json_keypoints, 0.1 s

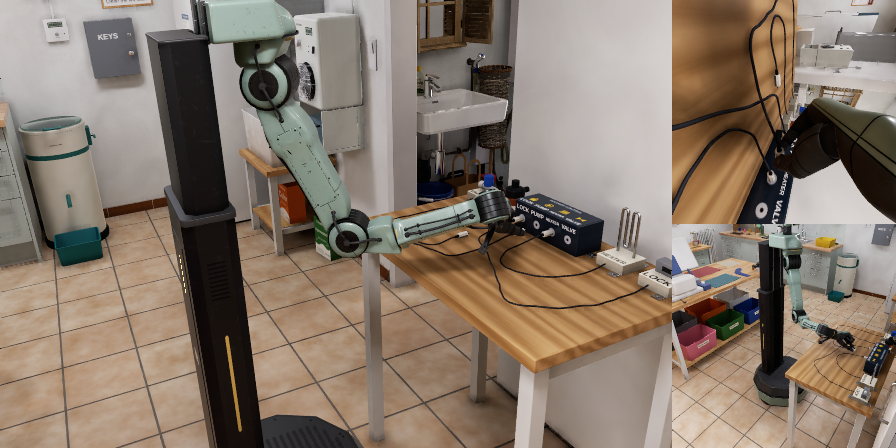R 681 -134 70, 82 2 -58, -1 100 2, 0, tips 17 43 149, 21 71 151, 8 53 76, -13 50 69. Base. Camera -312 -1353 753, 34 86 -39, 92 -39 -5
{"arm": {"points": [582.5, -136.0, 138.8, 680.7, -144.1, 69.5, 680.5, -123.8, 69.9], "thumb": [16.9, 42.7, 149.1], "index": [21.3, 71.2, 150.6], "middle": [8.1, 53.1, 76.2], "ring": [-13.3, 50.3, 68.6]}, "base": [0.0, 0.0, 0.000]}

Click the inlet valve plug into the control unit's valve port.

{"arm": {"points": [609.5, -174.1, 142.6, 707.8, -180.1, 73.4, 707.4, -160.2, 73.9], "thumb": [21.4, 65.9, 140.7], "index": [25.3, 48.0, 141.9], "middle": [8.1, 54.4, 75.9], "ring": [-13.3, 51.0, 67.8]}, "base": [-0.1, 0.0, 0.000]}
